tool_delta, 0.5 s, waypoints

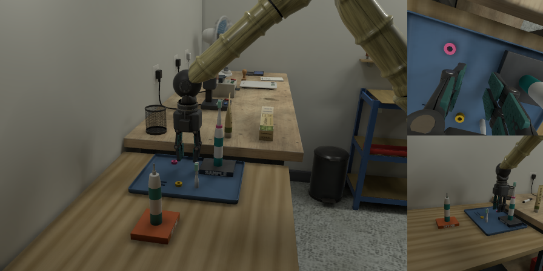R -44 454 1033, 1 100 0, 98 -1 -19, 40. Camera 514, 0 35 94, 100 -1 0

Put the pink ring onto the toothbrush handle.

R533448503500500500500
